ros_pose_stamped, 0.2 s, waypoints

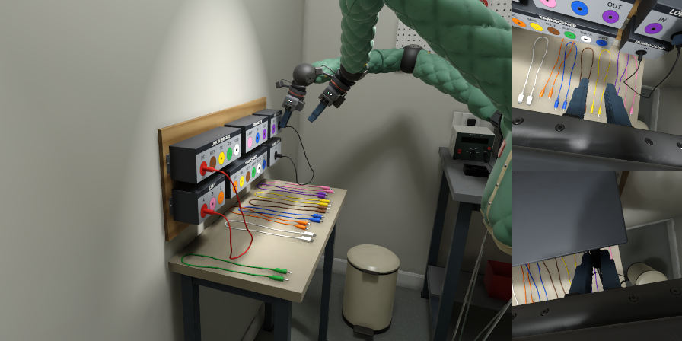R 858 -316 1044, 36 0 -93, 0 -100 0, 14. L 699 -132 1110, 59 0 -81, 0 -100 0, 25. Base. Camera 424 1116 1321, 34 -89 -30, -93 -36 1
right_pose: {position: {x: 0.8577, y: -0.3161, z: 1.0443}, orientation: {x: 0.983, y: 0.001, z: 0.184, w: 0.001}}
right_gripper: {position: 0.0138}
left_pose: {position: {x: 0.6989, y: -0.1319, z: 1.1099}, orientation: {x: -0.951, y: 0.002, z: -0.309, w: 0.001}}
left_gripper: {position: 0.0248}
base: {forward: 0.0000, left: 0.0000, turn_left: 0.000}

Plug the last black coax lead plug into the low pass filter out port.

right_pose: {position: {x: 0.8609, y: -0.3163, z: 1.0432}, orientation: {x: 0.981, y: 0.001, z: 0.192, w: 0.001}}
right_gripper: {position: 0.0000}
left_pose: {position: {x: 0.6996, y: -0.1318, z: 1.1095}, orientation: {x: -0.951, y: 0.002, z: -0.308, w: 0.001}}
base: {forward: 0.0000, left: -0.0001, turn_left: 0.000}
